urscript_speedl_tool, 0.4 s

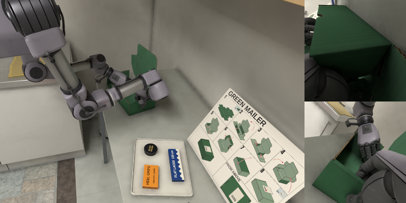R -14 678 892, -7 98 18, -51 -19 84, 7, tips 15 37 124, 22 60 123, 5 58 123, -12 44 57, -28 41 51. L -84 697 1086, 66 60 45, -56 -1 83, 0, tips 16 -39 123, 21 -53 125, 5 -50 126, -12 -43 55, -28 -40 51. Base. Camera 722, 4 59 81, 100 -7 0

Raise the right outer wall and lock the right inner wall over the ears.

speedl(in_tool([0.000, 0.000, -0.001, -0.02, 0.00, 0.00]), a=5) # right
rq_move(253) # right
set_thumb([0.000, -0.005, 0.004]) # right
set_index([0.000, 0.005, 0.001]) # right
set_middle([0.000, 0.002, 0.002]) # right
set_ring([0.000, 0.000, 0.000]) # right
set_little([0.000, 0.000, 0.000]) # right
speedl(in_tool([0.000, 0.000, 0.000, 0.00, 0.00, 0.00]), a=5) # left
rq_move(255) # left
set_thumb([0.000, 0.000, 0.000]) # left
set_index([0.000, 0.000, 0.000]) # left
set_middle([0.000, 0.000, 0.000]) # left
set_ring([0.000, 0.000, 0.000]) # left
set_little([0.000, 0.000, 0.000]) # left
set_base([0.000, 0.000, 0.000])
